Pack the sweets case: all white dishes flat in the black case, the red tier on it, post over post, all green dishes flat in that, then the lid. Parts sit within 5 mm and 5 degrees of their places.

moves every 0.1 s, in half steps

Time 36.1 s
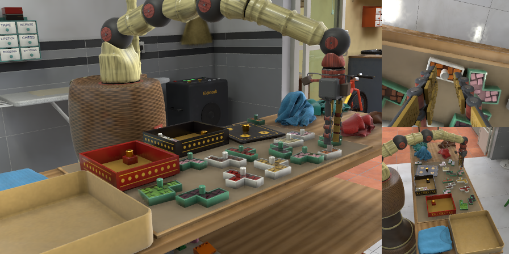C515 R603585531500600500440500420027e518483584

R494522503
R494512501
R494506501
hold
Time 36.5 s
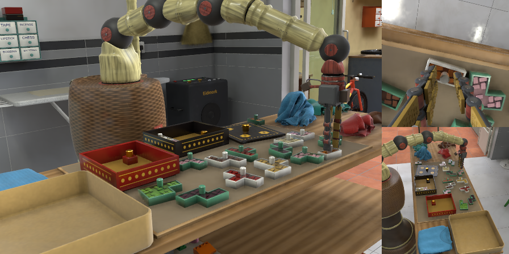C515 R603589531500600500440500420027e518486583

hold
R496496503500500498473
hold
hold
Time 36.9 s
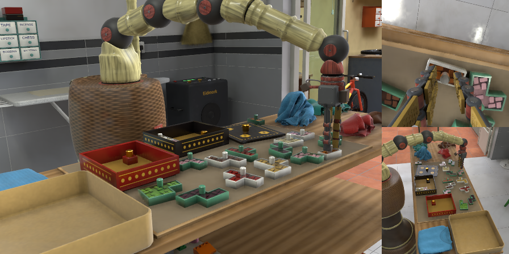C515 R603589531500600500440500420027e518485584

R496496501
hold
hold
hold
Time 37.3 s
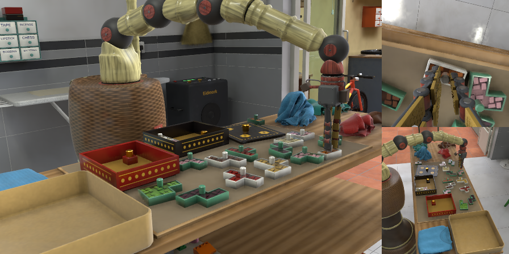C515 R603589531500600500440500420014e518485583

hold
R496494501
R496486501
R496476501
